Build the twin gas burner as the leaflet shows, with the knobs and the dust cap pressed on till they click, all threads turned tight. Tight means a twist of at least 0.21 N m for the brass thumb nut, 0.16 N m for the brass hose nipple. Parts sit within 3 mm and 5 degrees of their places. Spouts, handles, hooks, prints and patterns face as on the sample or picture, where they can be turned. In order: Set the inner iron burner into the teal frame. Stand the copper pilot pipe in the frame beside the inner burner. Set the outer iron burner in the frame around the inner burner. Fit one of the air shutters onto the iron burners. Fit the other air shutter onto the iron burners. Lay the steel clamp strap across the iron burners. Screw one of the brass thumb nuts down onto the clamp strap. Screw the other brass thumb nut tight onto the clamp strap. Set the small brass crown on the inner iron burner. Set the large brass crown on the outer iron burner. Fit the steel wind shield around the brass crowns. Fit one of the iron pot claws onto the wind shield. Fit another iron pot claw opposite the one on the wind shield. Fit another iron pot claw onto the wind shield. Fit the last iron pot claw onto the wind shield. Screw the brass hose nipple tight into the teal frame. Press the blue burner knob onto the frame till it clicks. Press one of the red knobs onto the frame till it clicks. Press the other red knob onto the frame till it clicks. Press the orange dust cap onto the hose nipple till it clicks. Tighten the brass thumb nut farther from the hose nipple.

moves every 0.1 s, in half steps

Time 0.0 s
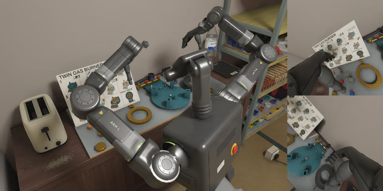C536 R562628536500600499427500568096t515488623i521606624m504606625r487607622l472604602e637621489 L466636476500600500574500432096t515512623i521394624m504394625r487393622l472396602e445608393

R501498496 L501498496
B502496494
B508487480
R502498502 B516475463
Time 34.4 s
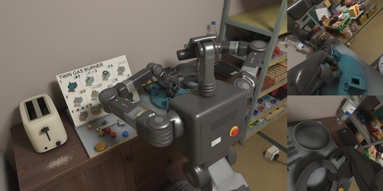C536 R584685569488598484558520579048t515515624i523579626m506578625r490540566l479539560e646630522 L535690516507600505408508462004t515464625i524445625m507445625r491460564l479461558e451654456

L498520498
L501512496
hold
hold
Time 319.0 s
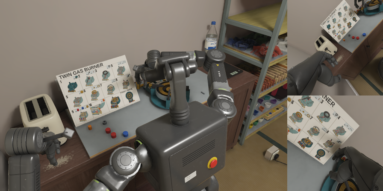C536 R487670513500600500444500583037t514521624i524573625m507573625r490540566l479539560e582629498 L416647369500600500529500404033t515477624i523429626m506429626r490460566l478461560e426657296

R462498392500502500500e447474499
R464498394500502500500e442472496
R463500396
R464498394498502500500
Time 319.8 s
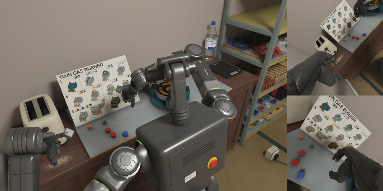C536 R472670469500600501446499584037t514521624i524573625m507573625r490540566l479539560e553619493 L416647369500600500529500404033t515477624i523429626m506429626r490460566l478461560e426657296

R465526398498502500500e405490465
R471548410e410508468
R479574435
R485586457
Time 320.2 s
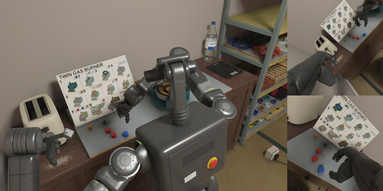C536 R466682452500600500447500585037t514521624i524573625m507573625r490540566l479539560e536619487 L416647369500600500529500404033t515477624i523429626m506429626r490460566l478461560e426657296

R496582479
R499560494
R502530500
hold
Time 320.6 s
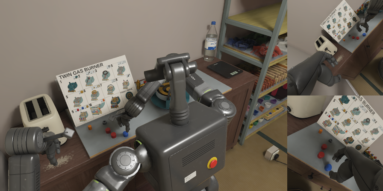C536 R465693450500600500447500585037t514521624i524573625m507573625r490540566l479539560e530627487 L416647369500600500529500404033t515477624i523429626m506429626r490460566l478461560e426657296

hold
hold
R500510502
R500524502
R500534502500502500500e487516496
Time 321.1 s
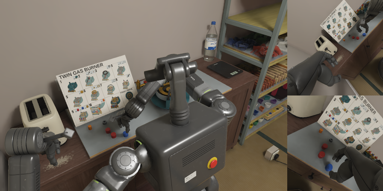C536 R465695450500600500447500585037t514521624i524573625m507573625r490540566l479539560e530629487 L416647369500600500529500404033t515477624i523429626m506429626r490460566l478461560e426657296

R500534502t501502500i500498500m500498500e487516496
R500530500t501507500i500492500m500492500e490514498
R502526498t501500500i500499500m499500500
R502516500t500506499i500498499m499498499r500500499l500500499
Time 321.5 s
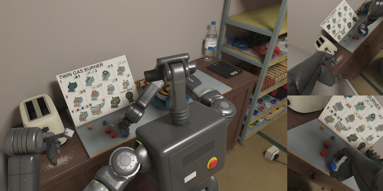C536 R465702450500600500447500585029t515524624i524568625m507569625r490540566l479539560e528632487 L416647369500600500529500404033t515477624i523429626m506429626r490460566l478461560e425657296

Rt500502500i500496500m500496500r500500501l501500500
Rt500502501i500496501m500496501r500500501
Rt500502501i500497501m500497501
Rt500503500i500498500m500497500
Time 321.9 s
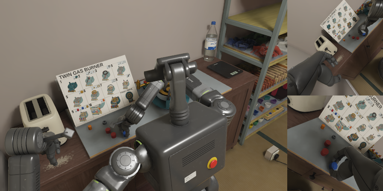C536 R465703450500600500447500585024t515526624i524565626m506566625r490540566l479539560e528632487 L416647369500600500529500404033t515477624i523429626m506429626r490460566l478461560e425657296

R502496500t500502499i500498499m500499499
R502484500t500507498i499495498m500496498r500500498l500500499
R502470500t501513496i499493498m500494497r500500497l500500497
R502462502t501515496i499493498m500493497r500500497
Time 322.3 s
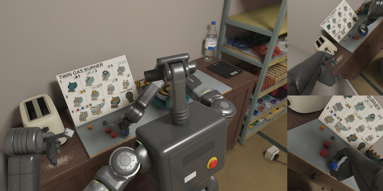C536 R465700450500600500448500585021t515528624i524563625m506565625r490540565l479539558e528631487 L416647369500600500529500404033t515477624i523429626m506429626r490460566l478461560e425657296

R502464500t501509498i499496499m500495499r500500497l501500497
R502478500r500500497
R502490500r500500497l501500498
Rr500500497l500500498
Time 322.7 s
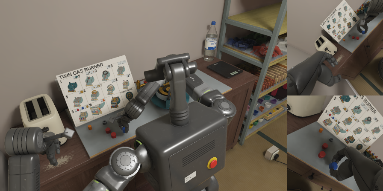C536 R465695450500600500447500585021t515528624i523563625m506565625r490540561l480539555e529628487 L416647369500600500529500404033t515477624i523429626m506429626r490460566l478461560e425657296

hold
Rt500509498i500496499r500501497l500501498
R502488502
R502470502
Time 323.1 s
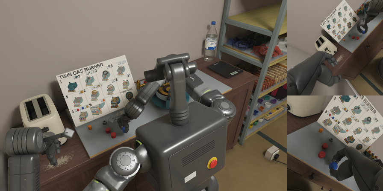C536 R465694450500600500447500585021t515528624i524563625m506565625r491541558l479540553e530628487 L416647369500600500529500404033t515477624i523429626m506429626r490460566l478461560e425657296

R505446515r499501499l500501499e522464502
R514426537
R523430563
R531454589r500501499l500501499
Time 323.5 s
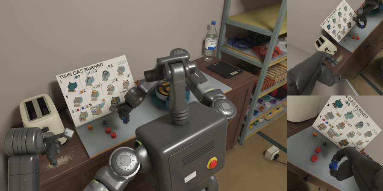C536 R467682457500600500448500585021t515528624i524563625m506565625r490541557l479541552e538621489 L416647369500600500529500404033t515477624i523429626m506429626r490460566l478461560e426657296

R535480604
R536492610
R536496608t500510498r500501499e585512523
R536496606502500500500t501512497i499495499m499494497e580508516
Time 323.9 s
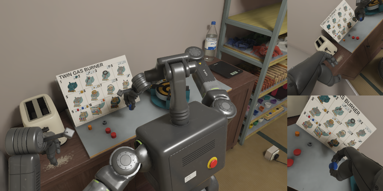C536 R474679479500600499447501585021t515528624i524563625m506565625r490542556l478542551e557623496 L416647369500600500529500404033t515477624i523429626m506429626r490460566l478461560e426657296

R536494606t501513496m499493497
R538494608t501514496i499494498
R538496608t501514496i499493498m500492497
R538498608
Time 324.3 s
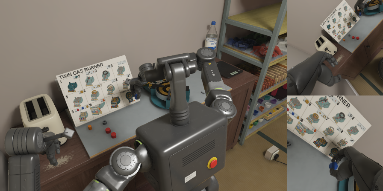C536 R481678501500600500447500585020t515529624i524563625m506565625r490543556l478542551e572627498 L416647369500600500529500404033t515477624i523429626m506429626r490460566l478461560e426657296

R536496608e551514501
R536494608e539510499
R536494608e537512498
R538496608e527510499
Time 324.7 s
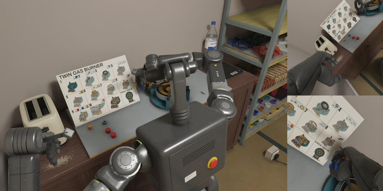C536 R488678523500600500447500585020t515529624i524563625m506565625r490543556l478542551e581630498 L416647369500600500529500404033t515477624i523429626m506429626r490460566l478461560e426657296

R538498608
R536496606
R536496606
R536494608
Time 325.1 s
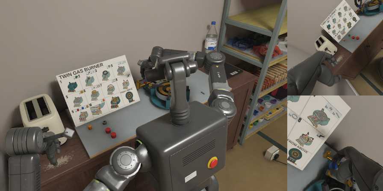C536 R496677546500600500447500585020t515529624i524563625m506565625r490543556l478542551e583632498 L416647369500600500529500404033t515477624i523429626m506429626r490460566l478461560e426657296

R535502604
R535512600
R527526578
R515538543e487516504
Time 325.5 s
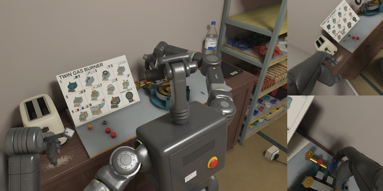C536 R502680566500600499447501585020t515529624i524563625m506565625r490543556l478542551e579637500 L416647369500600500529500404033t515477624i523429626m506429626r490460566l478461560e426657296

R505534515
Rt500512497i499494499m500493498
R502502498t500509498i499495499m500494498
hold
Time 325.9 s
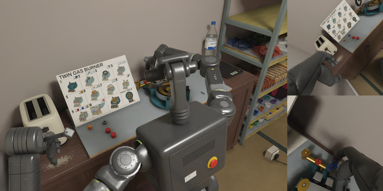C536 R502685568500600500447500585020t515528624i524562626m506565625r490543556l478542551e578638500 L416647369500600500529500404033t515477624i523429626m506429626r490460566l478461560e426657296

hold
R500508498
R500518498
R500522498
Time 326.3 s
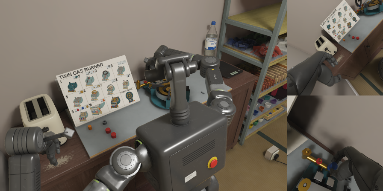C536 R502687568500600500447500585020t515528624i524562625m506565625r490543556l478542551e579639500 L416647369500600500529500404033t515477624i523429626m506429626r490460566l478461560e426657296

R502520498
R502514498
hold
Rt500511497
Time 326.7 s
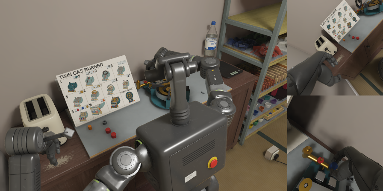C536 R502689567500600500447500585020t515528624i524562625m506565625r490543556l478542551e579640500 L416647369500600500529500404033t515477624i523429626m506429626r490460566l478461560e426657296

Rt501513497i499494498m500493498
Rt501514496
Rt500507498i499497499m500496499
R502500500500502500500t500499500i500500501m500500499
Ri500501500m500501500
Rt500498500i500502500m500502500
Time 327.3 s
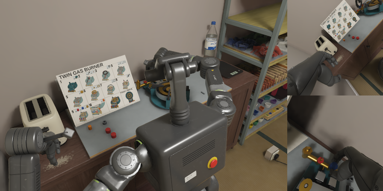C536 R502689568500600500448500585023t515527624i524564626m506566625r490543556l478542551e579640500 L416647369500600500529500404033t515477624i523429626m506429626r490460566l478461560e426657296

R504494503t500498500i500502499m500502500
R504484503t500497500i500503500m500503500
R502476500t500497500i500504500m500503500
R500472498500498500500i500505500r500499502l500499501
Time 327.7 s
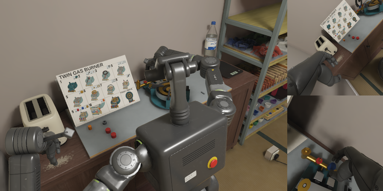C536 R503687568500600500448500585030t514524624i524568625m506570625r490543556l478542551e579639500 L416647369500600500529500404033t515477624i523429626m506429626r490460566l478461560e426657296

R500478498t501505500i500495500m500495500r500497511l501497509
R502488500500500502500t501505500i500495500m500495500r500498510
R502496500500502502500i500494500m500495500
R502500500t500503500i500494500m500495500
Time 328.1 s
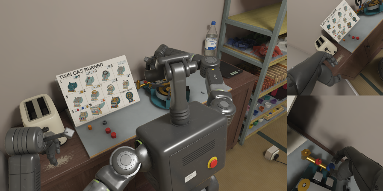C536 R503685568500600500448500586020t515528624i524563626m506564625r490540566l479539560e579639500 L416647369500600500529500404033t515477624i523429626m506429626r490460566l478461560e426657296

Rt500503500m500495500
Ri500494500m500495500
Rt500503500m500495500
Rt500503500m500496500
